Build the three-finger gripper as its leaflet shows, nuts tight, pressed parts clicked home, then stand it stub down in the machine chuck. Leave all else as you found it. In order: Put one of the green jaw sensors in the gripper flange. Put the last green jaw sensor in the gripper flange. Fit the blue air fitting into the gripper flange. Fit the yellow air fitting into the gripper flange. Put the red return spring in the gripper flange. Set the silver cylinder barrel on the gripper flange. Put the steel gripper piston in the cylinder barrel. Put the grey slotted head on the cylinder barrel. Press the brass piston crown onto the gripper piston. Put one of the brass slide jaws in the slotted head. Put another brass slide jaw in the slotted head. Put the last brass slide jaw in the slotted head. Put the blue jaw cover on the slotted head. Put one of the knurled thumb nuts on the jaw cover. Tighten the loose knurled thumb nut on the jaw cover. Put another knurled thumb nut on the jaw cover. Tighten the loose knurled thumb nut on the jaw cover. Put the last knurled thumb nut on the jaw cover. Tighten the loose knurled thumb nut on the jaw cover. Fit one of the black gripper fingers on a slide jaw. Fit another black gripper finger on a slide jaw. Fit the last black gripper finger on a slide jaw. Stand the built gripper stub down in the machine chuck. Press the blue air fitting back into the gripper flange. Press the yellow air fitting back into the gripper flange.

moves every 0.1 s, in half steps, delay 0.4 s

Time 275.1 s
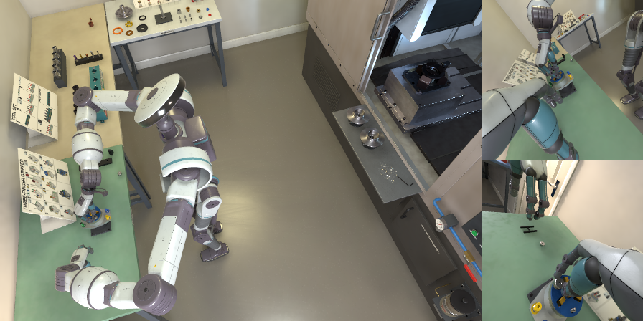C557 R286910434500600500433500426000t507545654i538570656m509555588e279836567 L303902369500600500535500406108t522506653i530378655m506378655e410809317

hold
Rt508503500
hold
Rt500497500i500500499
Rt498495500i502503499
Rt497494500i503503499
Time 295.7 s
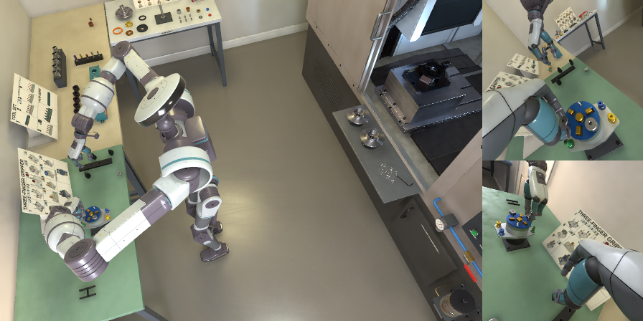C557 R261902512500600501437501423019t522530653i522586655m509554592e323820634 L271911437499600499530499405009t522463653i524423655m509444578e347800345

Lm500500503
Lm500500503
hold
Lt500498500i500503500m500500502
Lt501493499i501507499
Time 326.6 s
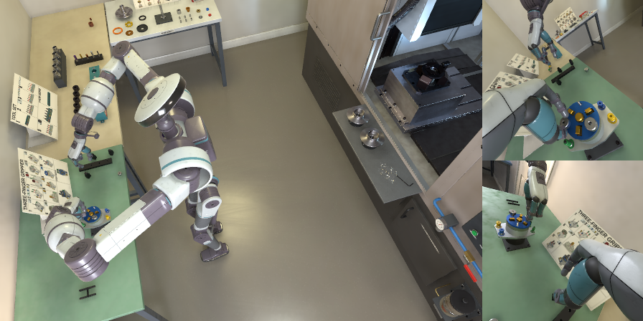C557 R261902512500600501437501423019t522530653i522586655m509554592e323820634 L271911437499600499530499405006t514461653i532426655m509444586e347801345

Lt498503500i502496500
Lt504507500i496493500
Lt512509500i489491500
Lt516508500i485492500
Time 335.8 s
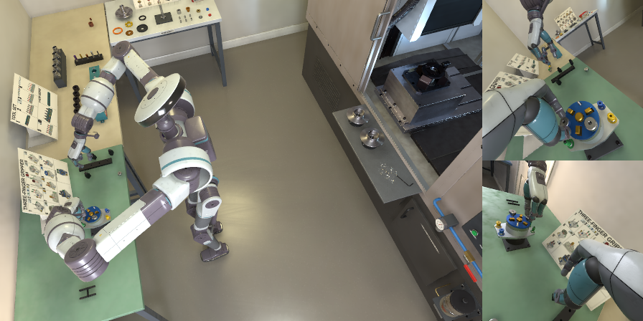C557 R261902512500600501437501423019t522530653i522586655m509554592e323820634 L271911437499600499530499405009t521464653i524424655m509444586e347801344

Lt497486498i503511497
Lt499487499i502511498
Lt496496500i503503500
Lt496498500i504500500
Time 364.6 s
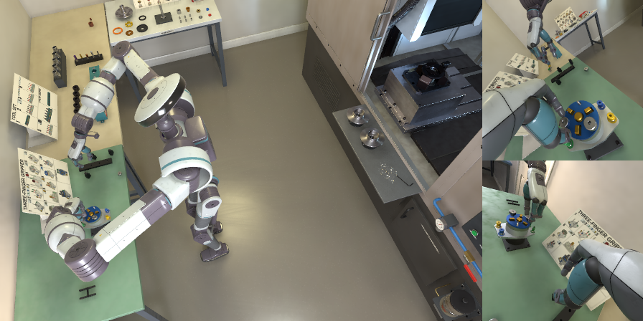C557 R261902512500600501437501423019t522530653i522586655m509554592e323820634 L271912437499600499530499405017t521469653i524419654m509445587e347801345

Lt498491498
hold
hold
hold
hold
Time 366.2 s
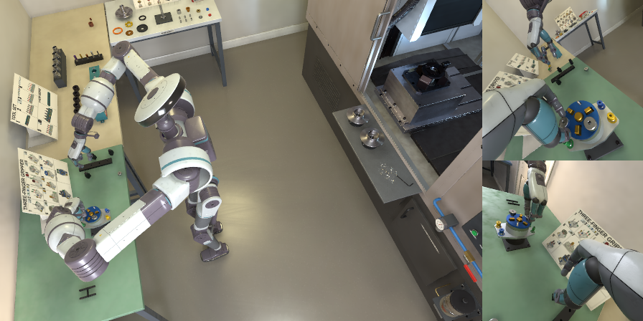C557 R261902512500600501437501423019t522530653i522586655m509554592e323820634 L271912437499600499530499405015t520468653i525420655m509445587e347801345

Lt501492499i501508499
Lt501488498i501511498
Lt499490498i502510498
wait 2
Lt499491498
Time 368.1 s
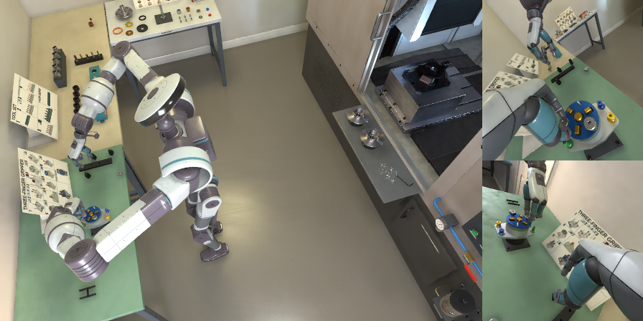C557 R261902512500600501437501423019t522530653i522586655m509554592e323820634 L271912437499600499530499405012t522466653i524422655m509445587e347801345

hold
Lt500499500i499498500m500500503
hold
Li499500500m499500505
Lt500496500i500504500
Lt500495500
Li500505500m500500501
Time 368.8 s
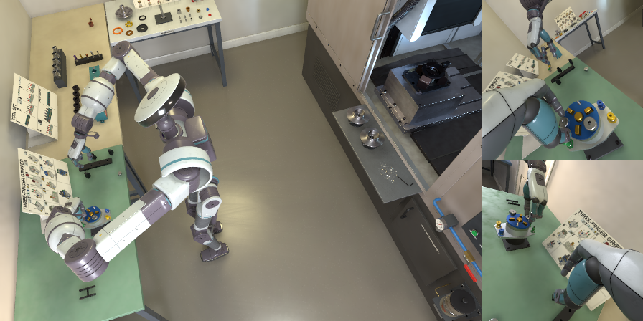C557 R261902512500600501437501423019t522530653i522586655m509554592e323820634 L271912437499600499530499405016t521468653i523418655m509445589e347801345

Lt500501500i500505500
hold
Lt500497499i500502499
Lt501491498i501507497m500500497
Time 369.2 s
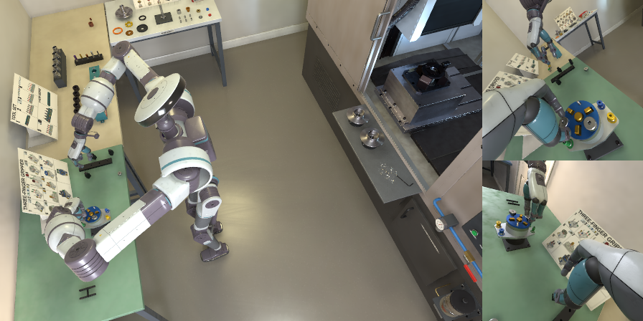C557 R261902512500600501437501423019t522530653i522586655m509554592e323820634 L271912437499600499530499405012t521465653i523421655m508445593e347801345

Lt501486497i502511496m500501496
Lt501485496i502513496
Lm500500496
Lt502487497m500500496
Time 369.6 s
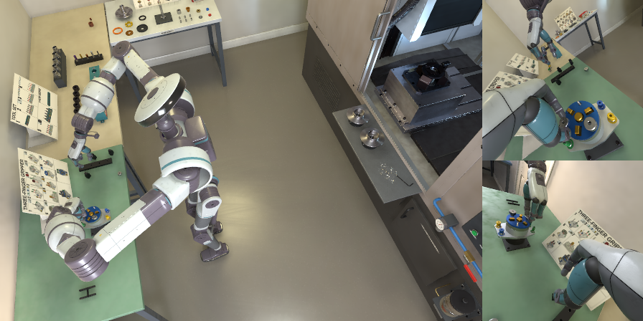C557 R261902512500600501437501423019t522530653i522586655m509554592e323820634 L271912437499600499530499405011t521466653i524423655m508445593e347801345

Lm500500496
L500498500500510500500m500500496
L500498500500524500500
L500500500500532500500m500500496
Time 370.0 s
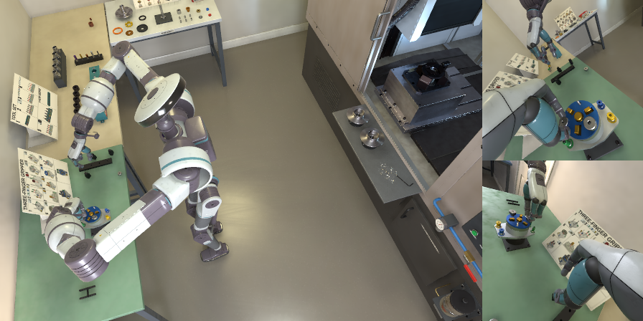C557 R261902512500600501437501423019t522530653i522586655m509554592e323820634 L271912437499600499530499405008t521463653i524424654m508446589e347801345

L500500500500536500500e488532507
L501500502500538500500m500500497
L501500502500538500500t498487497m500499497
L501500502499526498500
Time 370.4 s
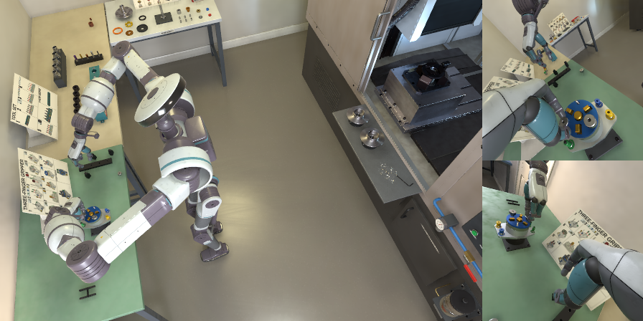C557 R261902512500600501437501423019t522530653i522586655m509554592e323820634 L271912437499600499519499402008t522464653i524424654m508446583e347805344

hold
hold
R513510506t500499500i500502500 Lt497489497i502511497
R526526511500502500500t500496500i500504500 Lt499496499i501504499
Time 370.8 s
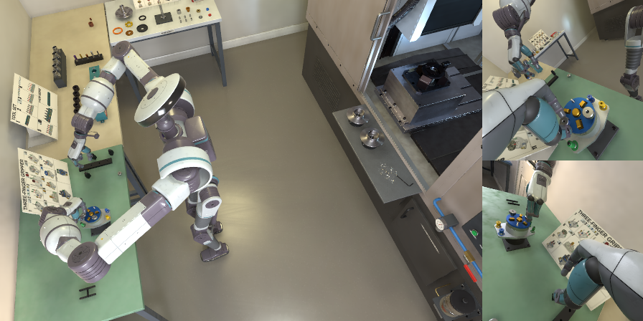C557 R261902512500600501437501423019t522530653i522586655m509554592e323821634 L271912437498600500493500400008t525463653i524424654m509445579e345812345

R542546518498504501500 Lt500501500i500499500
R554562521498504501500 L500496500
R561570523500504500500t500499500 L501480497t500501500
R559570524500504500500 L504462490i500499500e513472490
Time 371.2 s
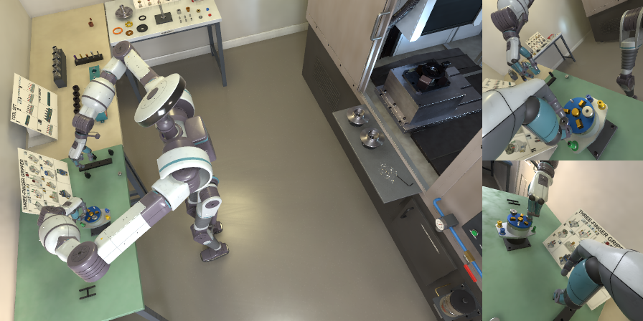C557 R263903513500600501437501423020t522530653i522587655m509554593e323821634 L271912437499600500491499400009t525463653i524424654m509445579e344812346

R560568521500504500500 L519458460498494501500t500502500i500498500e538466472
R561570523500504500500 L533468431500488500500t498505500i499494500m500500502e563474453
R557562518500504500500 L542484412502484499500t497504500i499494500m500501509e578486443
R546550514500504500500 L544492407502482499500i499495500m500501511e583492443
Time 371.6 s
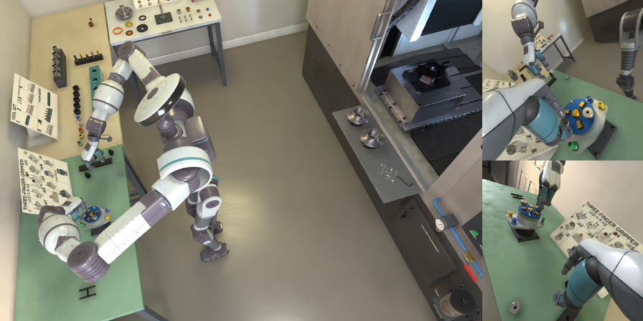C557 R274916517500600500434500425025t522527653i522589655m509554593e329824638 L272909437499600499491499400011t525465653i524422654m509445579e344812346

R532538511 L543496407499482498500t498501500m500501510e586496446
R521526509 L543498407499484498500m500500506e586498452
R509514507 L541496410499484498500e589498458
R503504503 L541496408499482498500m500499502e590498462
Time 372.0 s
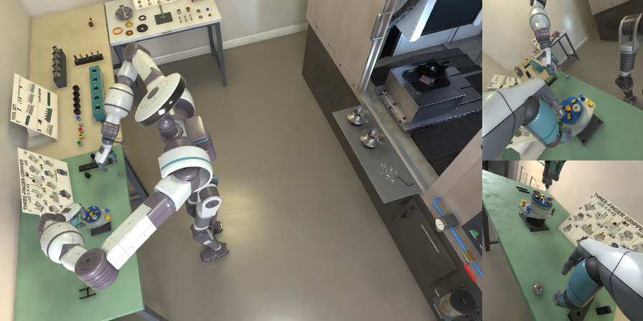C557 R286929521500600500432500427025t522526653i522590655m509554593e334827640 L278903422498600499500499400017t523469653i523416654m509446584e356806337

R502500499500502500500 L544498407499482498500e589500464
L544500407499482498500e589504469
L543498407500482500500e590506472
L540492411500484500500e588504478
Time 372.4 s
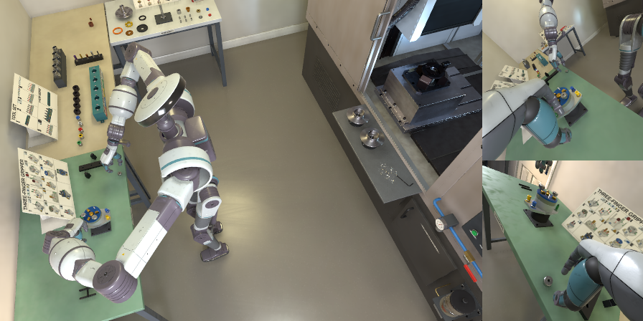C557 R289934523500600500432500427025t522526653i522590655m509554593e336829641 L287902403499600499513499401019t522469653i523415655m509446592e375806327

L540500422501486497500e575508483
L531498433499486498500e562506488
L521498451499490498500e545504493
L514498466499494498500e531502496
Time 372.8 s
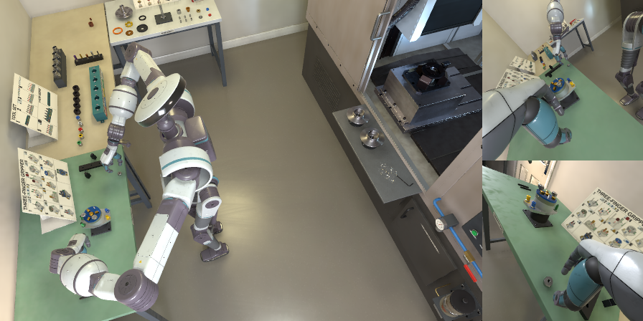C557 R290934522500600500431500428025t522526653i522590655m509554593e336829641 L297902383499600499526500403019t522469653i523415655m509445593e394806320

L506500483
hold
hold
hold
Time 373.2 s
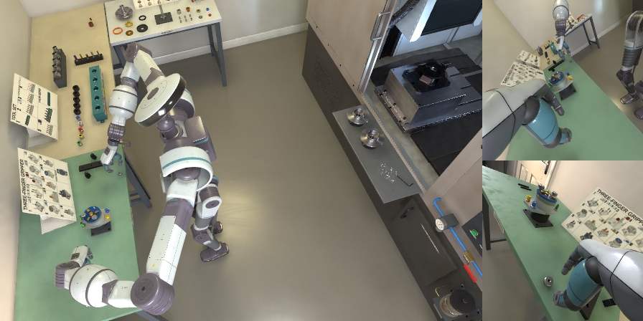C557 R290934522500600500431500428025t522526653i522590655m509554593e336829641 L303902370500600500534500406019t522469653i523415655m509445593e408808317

hold
hold
R500502500
R501504502
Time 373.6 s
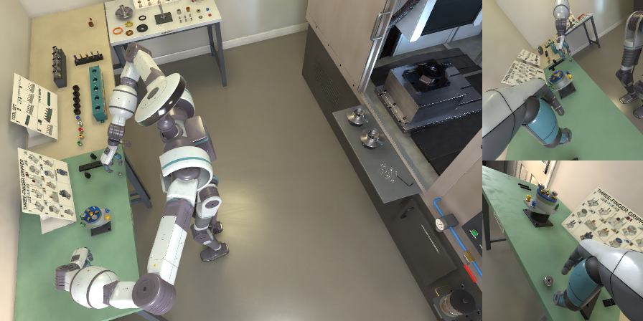C557 R290934523500600500431500428025t522526653i522590655m509554593e336829641 L303902369500600500535500406019t522469653i523415655m509445593e409808317

hold
hold
hold
R505506491
R510514483
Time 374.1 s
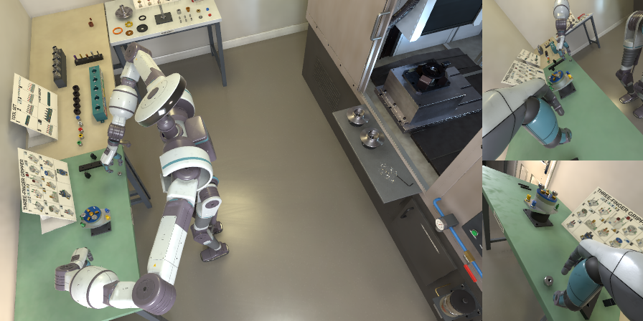C557 R290935523500600500431500428025t522526653i522590655m509554593e336829641 L303902369500600500535499406019t522469653i523415655m509445593e409808317

R515522479500498500500 L500500500
R513524480
R509524486
R505522491
R503518497
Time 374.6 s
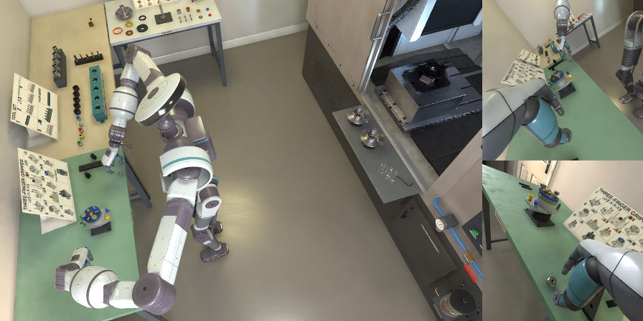C557 R291937521500600500431500428025t522526653i522590655m509554593e335830640 L304902369500600500535499406019t522469653i523415655m509445593e409808317

R502514499
hold
R500502500
hold
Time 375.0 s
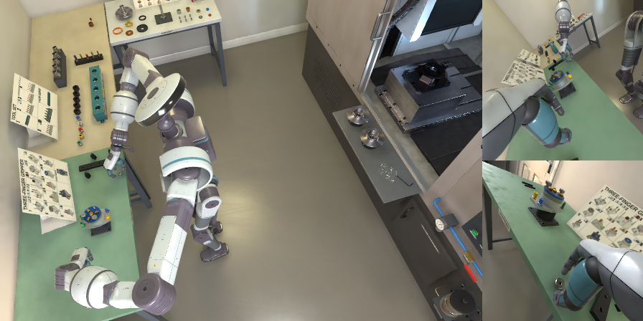C557 R293941518500600500432500427025t522526653i522590655m509554593e332834638 L303902369500600500535499406019t522469653i523415655m509445593e409808317

hold
Rt500503500i500497500
Rt500505500i500495500
hold
Rt499504500i500495500
Rt500504500i501495500
Ri501495500
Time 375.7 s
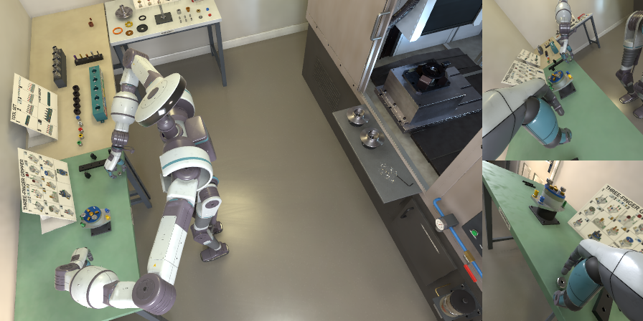C557 R293943518500600500432500427025t522527653i522589655m509554593e331835637 L303902369500600500535499406019t522469653i523415655m509445593e409808317

Rt500504500i500495500
Rt500504500i500496500
Rt500504500i501495500
Rt500501500i500499500
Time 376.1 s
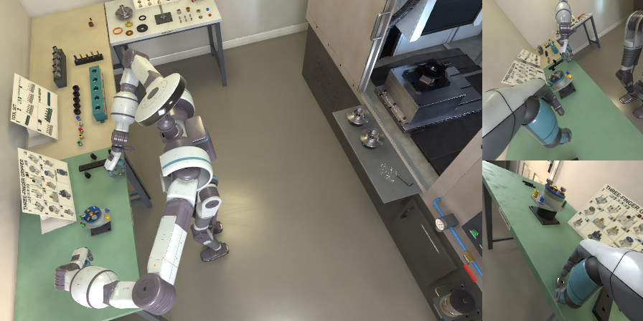C557 R293943518500600500432500427017t521532653i523584655m509554593e331835637 L303902369500600500535499406019t522469653i523415655m509445593e409808317

Rt500504499i500496499m500500498
Rt501506498i501493498m500499496
R500498500
R500494500t500507498i501492498m500500496
R499484496m500500496
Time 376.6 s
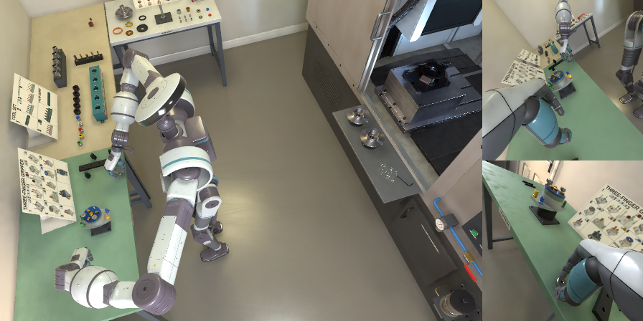C557 R293943518500600500432500427011t522535654i523578655m509554593e331835637 L303902369500600500535499406019t522469653i523415655m509445593e409808317

R498472490m500500496
R494458468500510500500m500500496e478496487
R490448437500524500500e449510464
R487446413502532499500t501507499m500500496
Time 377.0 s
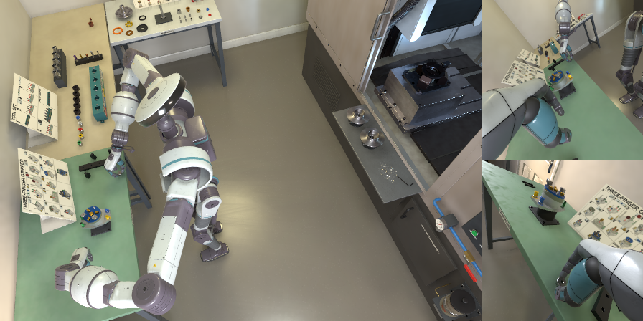C557 R293942518500600500432500427009t522536653i524577655m509554588e331834637 L303902369500600500535499406019t522469653i523415655m509445593e409808317

R484444405502534499500
R485448403502536499500m500501497
R485446405501536502500
R485446405501536502500e411534391
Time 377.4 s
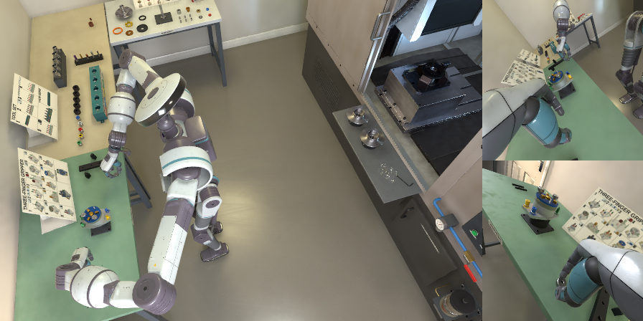C557 R292933509500600499424499435009t521536653i523577655m509554583e327834634 L304902369500600499535499406019t522469653i523415655m509445593e409808317

R485446405501536502500m500501499e413528380
R485448403502536499500e417524369
R485448403502536499500e424522365
R485446403503536501500e433518359
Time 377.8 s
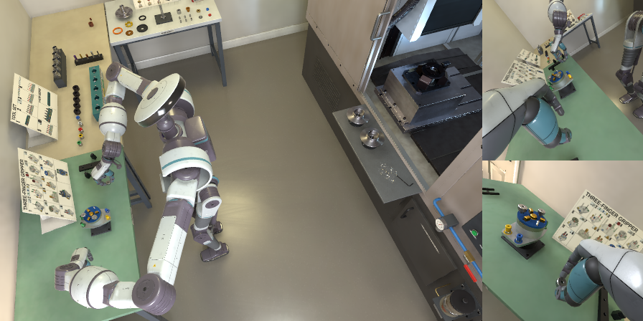C557 R288922489500600499410500457010t521536653i523577655m509555580e309842618 L303902369500600499535499406019t522469653i523415655m509445593e409808317

R485446403503536501500e442516355
R487454408501534502500e455510365
R489472420501528502500
R491494441501518502500
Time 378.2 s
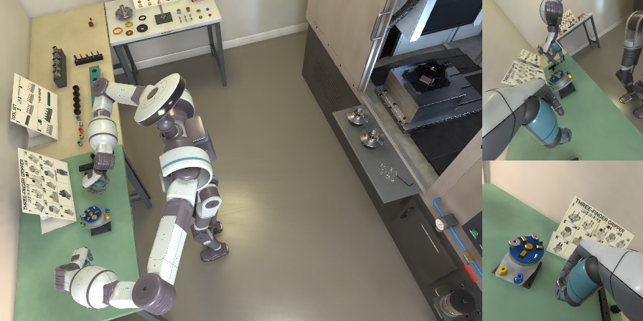C557 R285911470501600499402501482010t521536653i523577655m509556579e293847593 L303902369500600499535499406019t522469653i523415655m509445593e409808317

R494514470
R499520492500502500500
hold
R500502500
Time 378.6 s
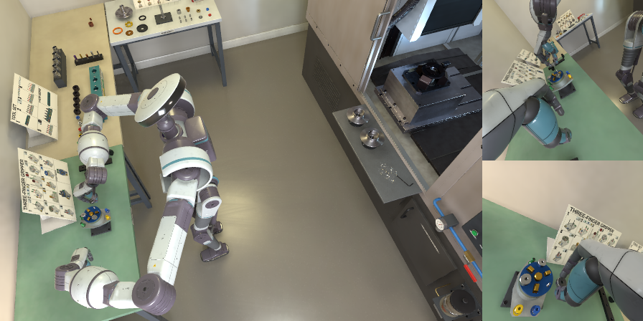C557 R282903452500600499400500504010t521536653i523577655m509556579e283850566 L304902369500600500535499406019t522469653i523415655m509445593e409808317

hold
hold
hold
hold
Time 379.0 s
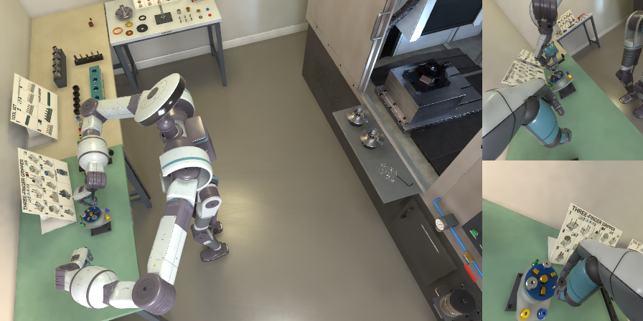C557 R281905450500600500400500506010t521536653i523577655m509556579e283853560 L303901369500600499535499406019t522469653i523415655m509445593e409808317

R498500501
hold
hold
hold
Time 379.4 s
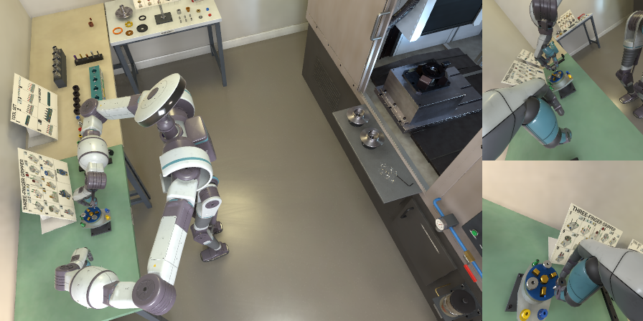C557 R281906449500600500400500506010t521536653i523577655m509556579e283853560 L303902369500600500535499406019t522469653i523415655m509445593e410808317

R500500500
R501502502
R501506504498500501500t502508498i501493498
R501508502
R501508502
R500506500
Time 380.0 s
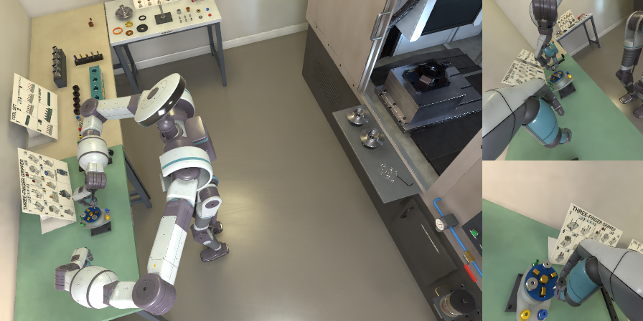C557 R281906450500600500400500506010t521536653i523577655m509556579e283853560 L303902369500600500535499406019t522469653i523415655m509445593e410808317

R500506500
R502508499
R500500500
R500494500
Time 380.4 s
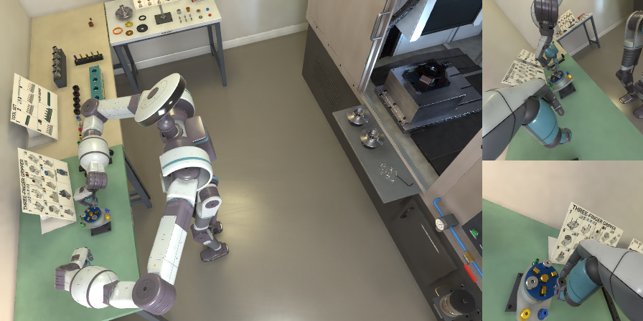C557 R281907450500600499400500506010t522537653i523577655m509556579e283854561 L303902369500600500535499406019t522469653i523415655m509445593e410808317

hold
hold
hold
hold
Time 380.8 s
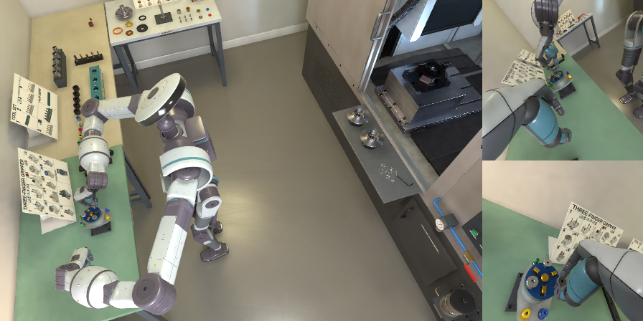C557 R281908450500600499400500506009t522537653i523578655m509556579e283854561 L304902369500600500535499406019t522469653i523415655m509445593e409808317

hold
R499496498
R497498499t500506499
hold
R500504500
R502502499
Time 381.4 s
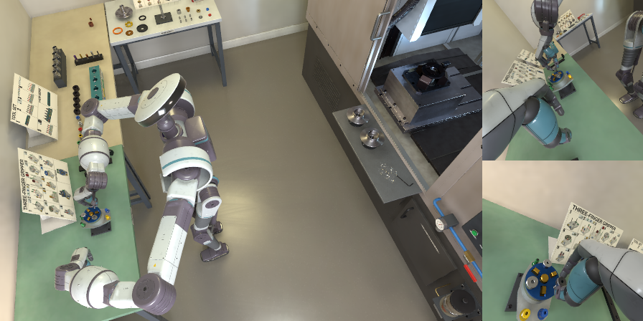C557 R281907450500600499400500506009t523537653i523578655m509556579e283854561 L304902369500600500535499406019t522469653i523415655m509445593e410808317

R502502499
R503502501
R503504501
hold
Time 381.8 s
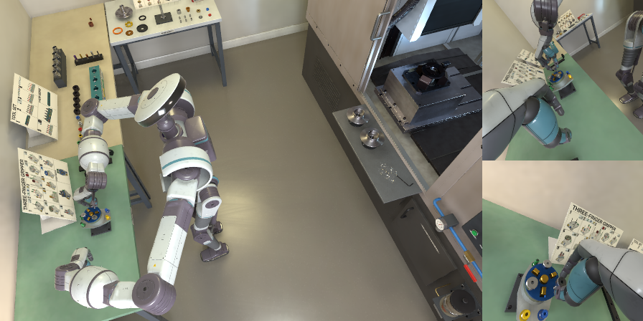C557 R281907450500600499400500506010t522536653i523577655m509556579e283854561 L303902369500600500535499406019t522469653i523415655m509445593e409808317

R501502502
R499502503
R499504503
R498504501
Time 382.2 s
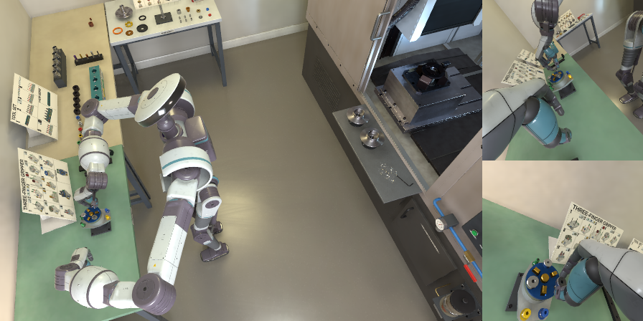C557 R281908450500600499400500506010t522536653i523577655m509556579e283854561 L303902369500600500535499406019t522469653i523415655m509445593e409808317

hold
R496502500
hold
R497502499
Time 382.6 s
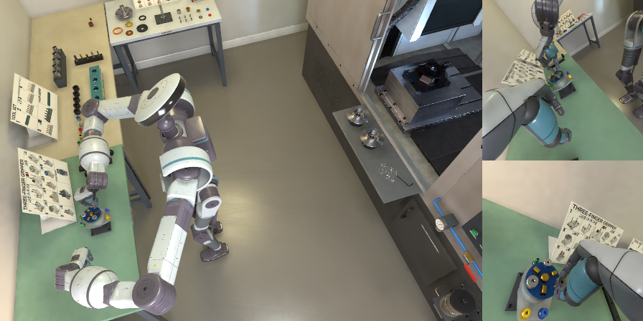C557 R281908450500600499400500506010t522536653i523577655m509556579e284854562 L304902369500600500535499406019t522469653i523415655m509445593e410808317

R500502500
R500502500
hold
hold
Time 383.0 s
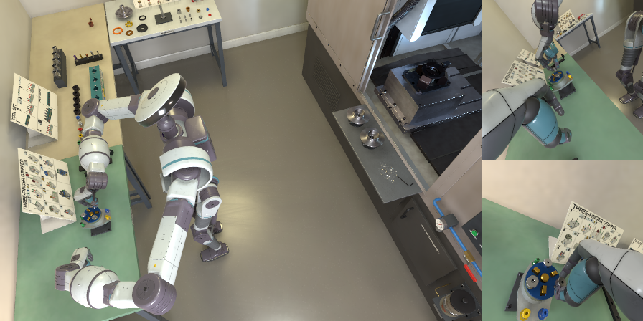C557 R281908450500600499400500506010t522536653i524577655m509556579e284854562 L304902369500600500535499406019t522469653i523415655m509445593e409808317

hold
hold
R497502499501500502500
R497504499
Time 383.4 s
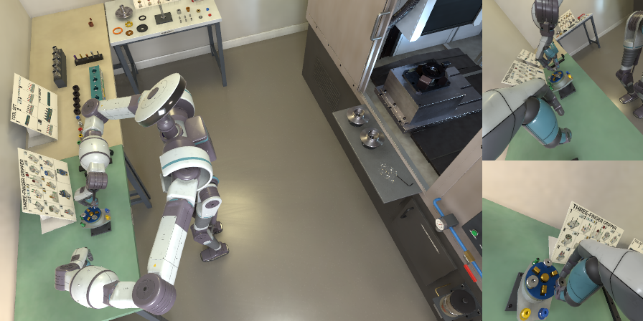C557 R281908450500600499400500506010t522536653i524577655m509556579e284855562 L304902369500600500535499406019t522469653i523415655m509445593e409808317

R499508498
R500510500
R498496501
R498488501
hold
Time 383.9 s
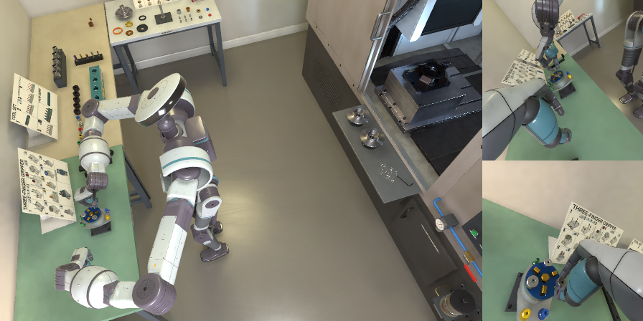C557 R281908450499600499400499506010t522536653i524577655m509556579e283855561 L304901369500600500535499406019t522469653i523415655m509445593e410808317

hold
Rt500508498i501494499
hold
R497496499
